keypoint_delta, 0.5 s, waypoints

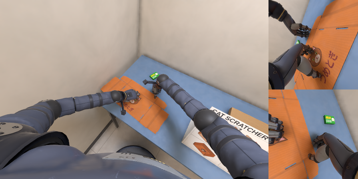R 154 745 433, 0 93 -36, 2 36 93, 35, tips 15 24 124, 19 78 126, 4 70 125, -12 71 122, -28 72 109. L -22 754 400, -6 95 29, -94 5 -34, 83, tips 11 6 124, 20 -92 126, 4 -94 125, -12 -94 122, -28 -96 107. Base. Head 12 57. Camera 771, 0 84 54, 100 0 0

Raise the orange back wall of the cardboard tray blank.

R493505501502503512500494483t500500500i502482497m500500500r500500500l500500500 L490522504518499505483500492t504483502i501505501m500504500r500500500l500500500 B500500500
